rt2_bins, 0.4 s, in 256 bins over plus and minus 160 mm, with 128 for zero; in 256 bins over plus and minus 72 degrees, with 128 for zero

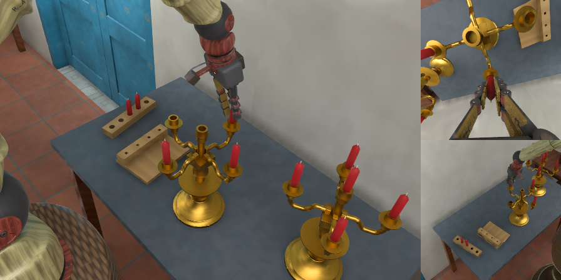R 629 94 1056, 27 -5 -96, 18 98 -1, 17. Base. Camera 64 -450 1700, 48 53 -70, 77 -64 4

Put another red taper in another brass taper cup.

0 128 128 128 128 128 128 196 128 128 128
